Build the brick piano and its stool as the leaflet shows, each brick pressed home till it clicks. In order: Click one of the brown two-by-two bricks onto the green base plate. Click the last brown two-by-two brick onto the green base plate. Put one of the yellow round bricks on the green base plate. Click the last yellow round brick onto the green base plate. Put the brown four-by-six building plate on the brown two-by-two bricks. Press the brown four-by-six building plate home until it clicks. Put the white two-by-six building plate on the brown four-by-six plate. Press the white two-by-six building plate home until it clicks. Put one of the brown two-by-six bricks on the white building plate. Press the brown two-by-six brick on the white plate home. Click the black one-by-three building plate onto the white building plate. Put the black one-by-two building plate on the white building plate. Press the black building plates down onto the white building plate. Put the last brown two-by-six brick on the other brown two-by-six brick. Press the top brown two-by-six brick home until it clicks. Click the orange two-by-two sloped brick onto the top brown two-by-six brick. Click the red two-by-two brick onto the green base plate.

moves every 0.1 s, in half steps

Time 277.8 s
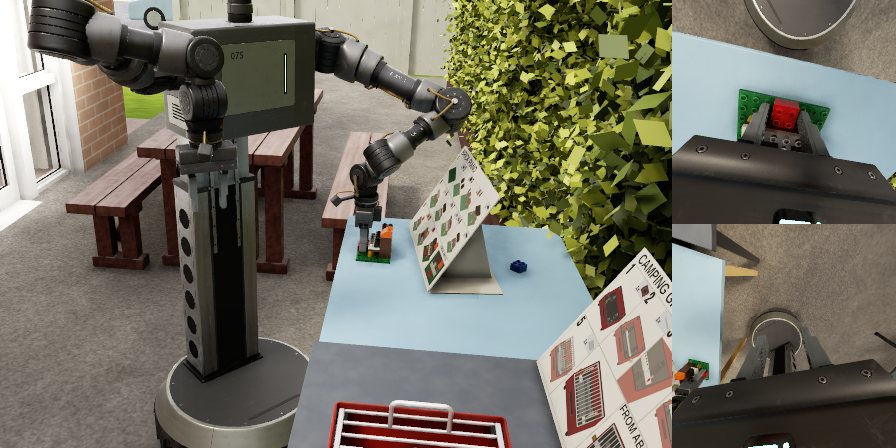C523 R440622551500600500408500460046e387533531 L526695663500600500513500599040e581599678

L500474500
L500448500
L501426494
L505422487500500500514e507430461
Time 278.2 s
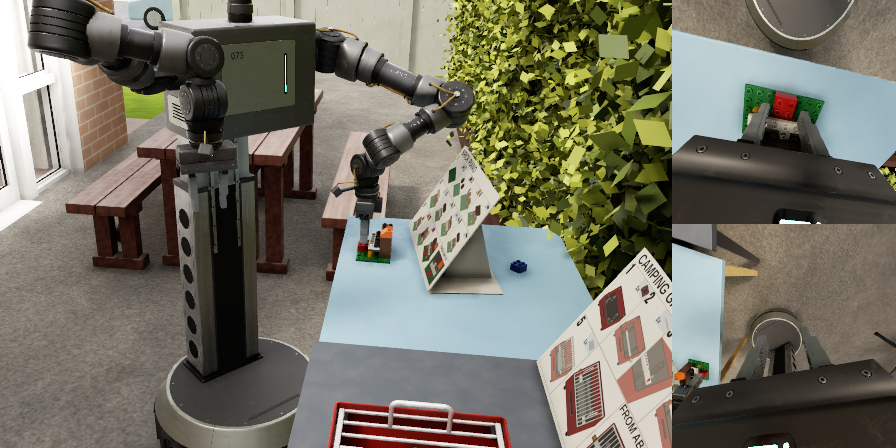C523 R440622551500600500408500460046e387533531 L526687663500600500513500599040e582593675

L516420467
L525424451503500500525
L529430443
L529436441500500500504
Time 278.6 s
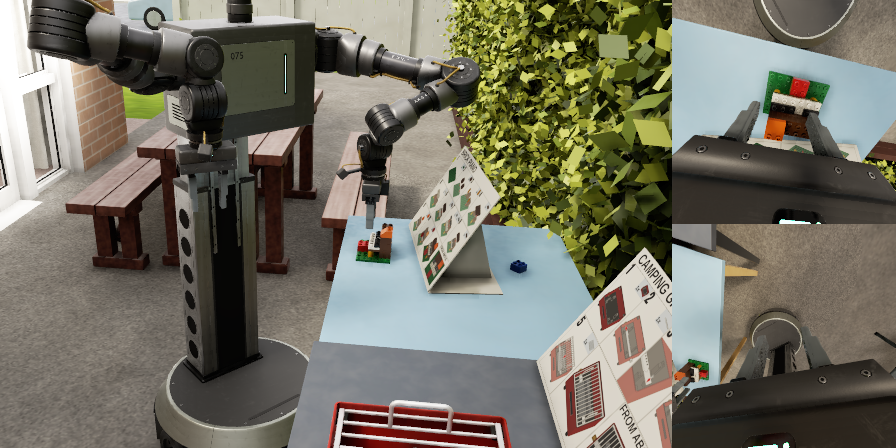C523 R440622551500600500408500460046e387533531 L530672655500600500513500599065e583576669

L525448451
L516464467
L509480482
hold
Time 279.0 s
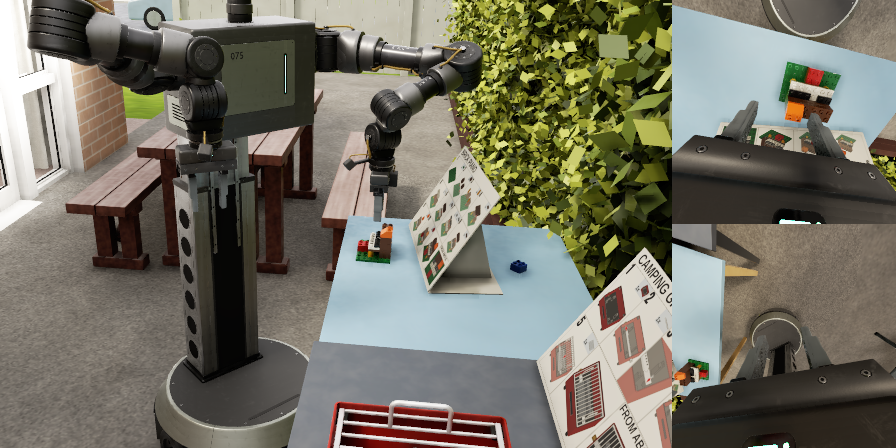C523 R440622551500600500409500460046e387533531 L534664647500600500513500599070e584567669

hold
hold
hold
hold
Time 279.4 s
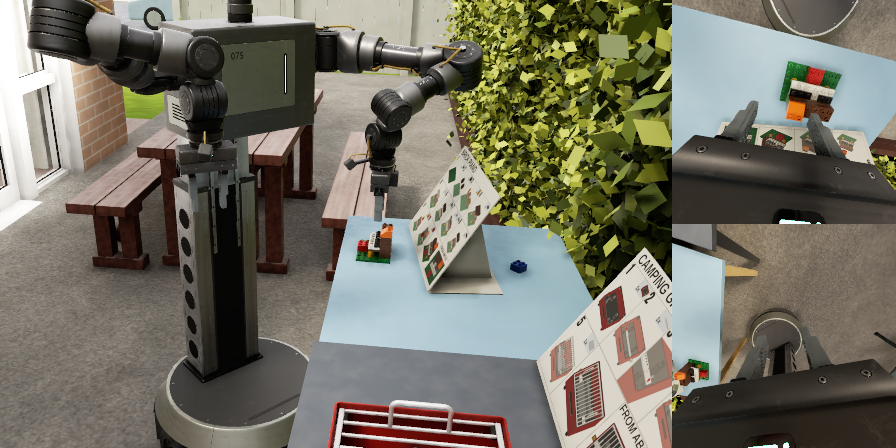C523 R440622551500600500409500460046e387533531 L534664647500600500513500599070e584567669

hold
hold
hold
hold
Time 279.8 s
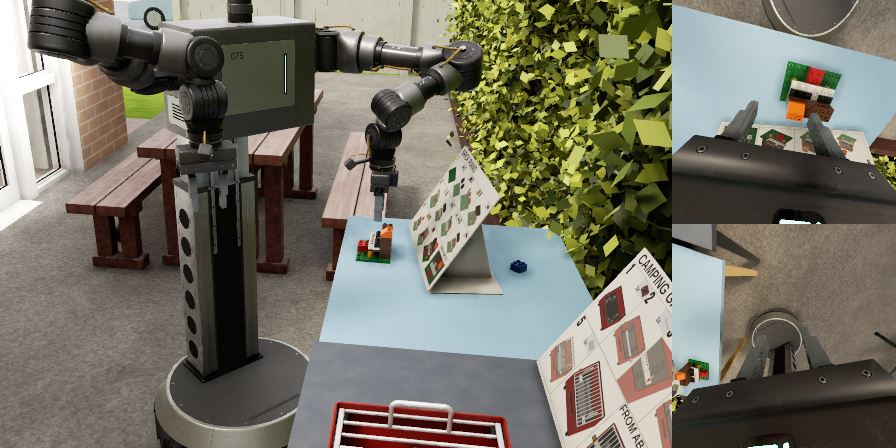C523 R440622551500600500408500460046e387533531 L534664647500600500513500599070e584567669

done
